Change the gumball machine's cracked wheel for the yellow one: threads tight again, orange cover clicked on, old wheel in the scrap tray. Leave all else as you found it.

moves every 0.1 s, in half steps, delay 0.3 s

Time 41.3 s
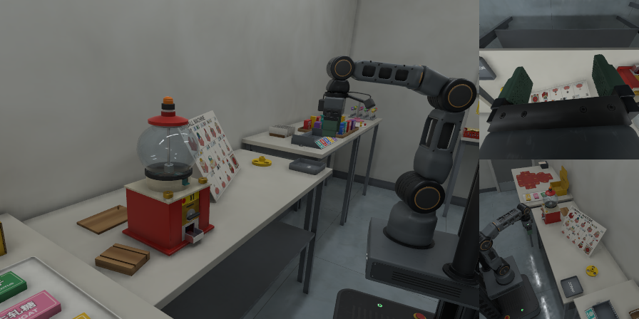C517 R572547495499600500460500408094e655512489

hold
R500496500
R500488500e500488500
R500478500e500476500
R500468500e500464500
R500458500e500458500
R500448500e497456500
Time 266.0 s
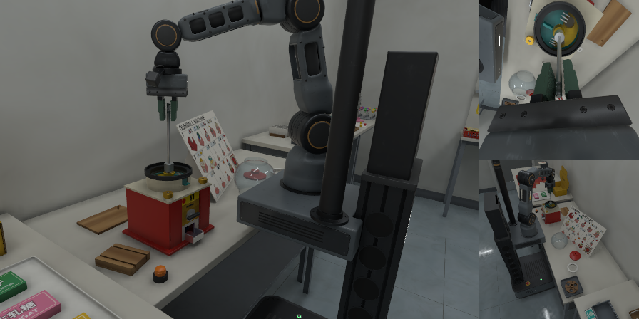C517 R453535454500600500402500481017e534465469

R500500500500384500500
R500500500498386499500
R500500500500386497500
R500500500500384500500
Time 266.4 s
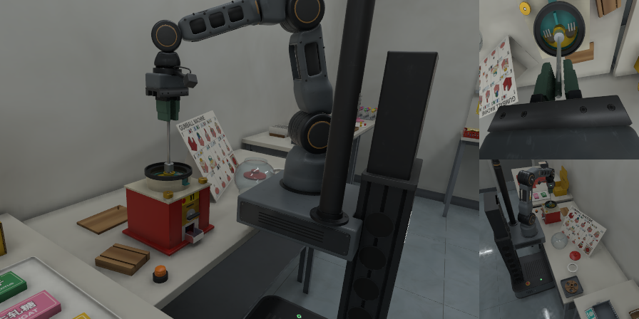C517 R453535454499600500449500414017e534465469

R500500500500386500500
R502500501500386500500
R499500502500384500500
R500500500498386499500
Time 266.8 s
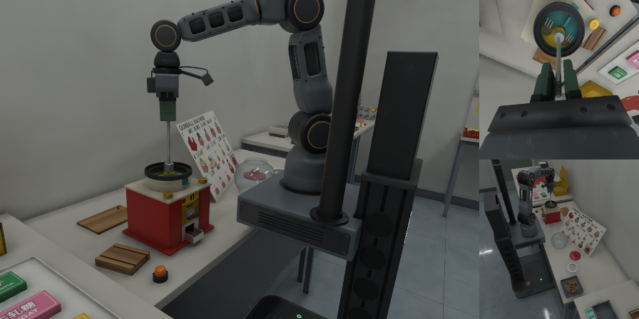C517 R453535453500600500530500405017e534465469

R500500500498386499500
R500500500500384500500
R500500500500384500500
R500500500500386500500
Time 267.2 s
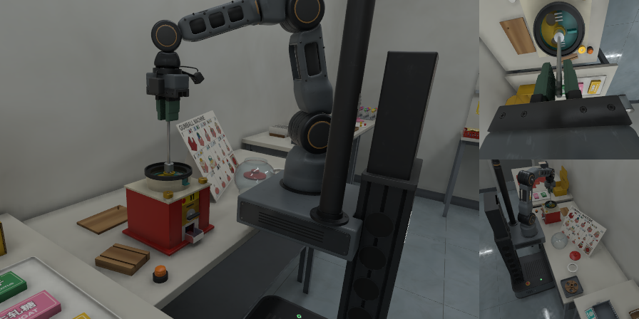C517 R453535454500600500591500458017e534465469

R500500500498386499500
R500500500498386499500
R500500500500386500500
R500500500500386500500
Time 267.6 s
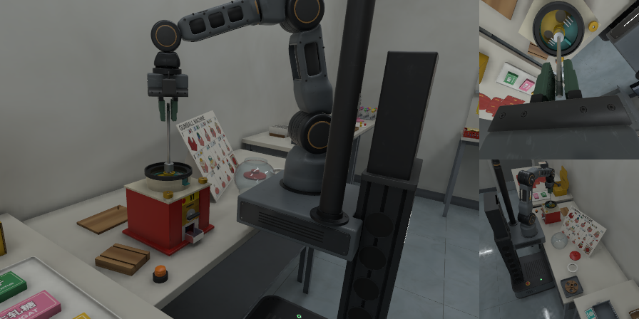C517 R453535454500600500592500539017e534465469

R502498501500392500500
R500500500500430500500
R500500500
R500500500498496499500
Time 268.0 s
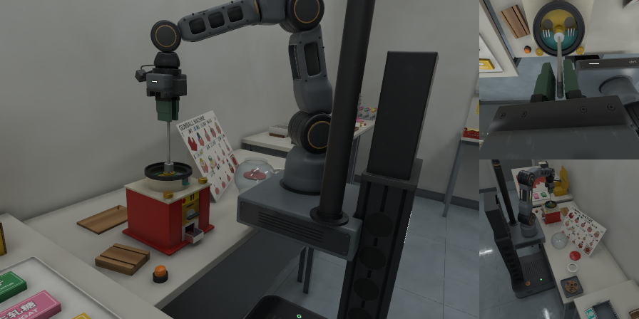C517 R453535453500600500533500594017e533465469

R500500503498500499484
hold
R500500500
hold
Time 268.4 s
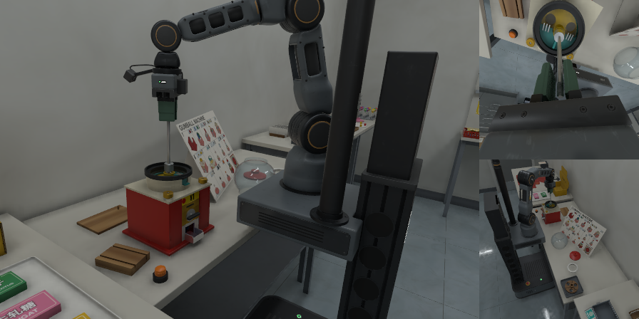C517 R453535453500600500502500600017e534465469

hold
hold
R500500500502508501500
R500500500502546501500
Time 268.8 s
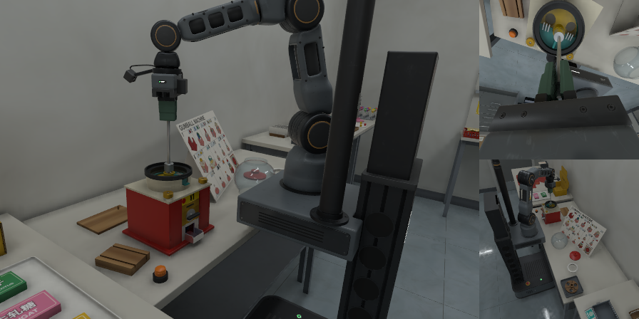C517 R453535454500600500502500600008e533465469

R500500500502588501500
R500500500502612501500
R500500500502614501500
R500500500502616501500
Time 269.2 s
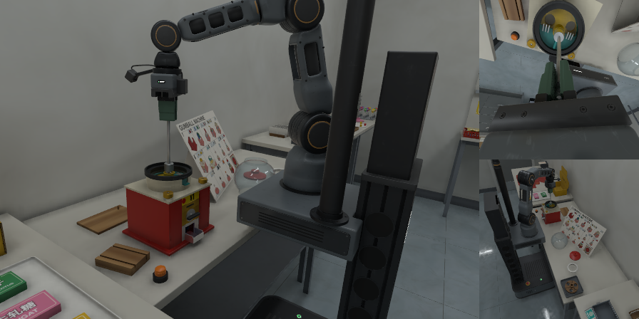C517 R453535454500600500515500599008e534465469

R500500500503614500500
R500500500503616500500
R500500500503614500500
R500500500503616500500
